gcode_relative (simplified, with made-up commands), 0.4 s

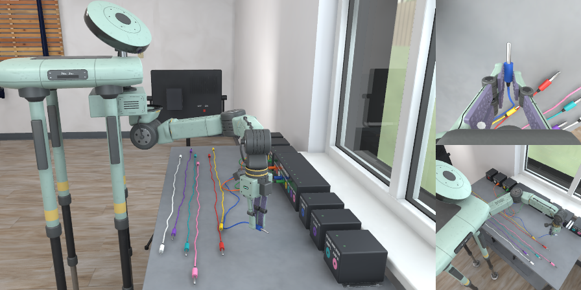R 497 -532 78, 1 -1 -100, -89 -46 0, 13. Base. Camera 155 -1431 597, 24 93 -29, 97 -25 0

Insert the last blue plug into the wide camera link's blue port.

G91 G1 X27.9 Y34.2 Z2.5 A0.4 B0.3 C16.9 S0.0
